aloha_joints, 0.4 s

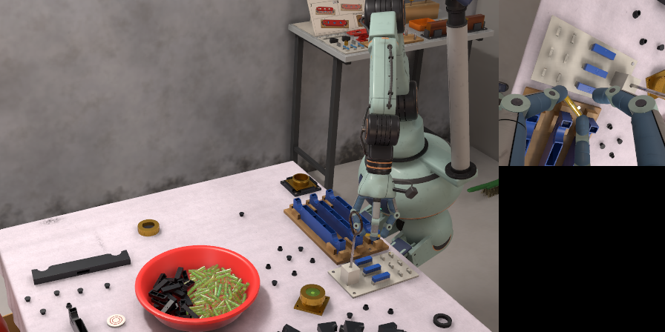R joints -48 16 105 -13 32 64, 361 407 87, 19 26 -95, 98 -16 15, 38, tips 0 -29 147, 20 12 145, -25 15 147. Torso joints 85. Base. Camera 1342 1534 1068, -43 -76 -48, -87 48 1
[-0.843, 0.287, 1.829, -0.234, 0.558, 1.120, 0.26, 0.000, -0.029, 0.147, 0.020, 0.012, 0.145, -0.025, 0.015, 0.147, 0.085, 0.000, 0.000, 0.000]

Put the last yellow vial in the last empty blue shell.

[-0.778, 0.210, 1.937, -0.527, 0.571, 1.744, 0.16, 0.000, -0.025, 0.146, 0.020, 0.012, 0.146, -0.020, 0.010, 0.145, 0.085, 0.000, 0.000, 0.000]
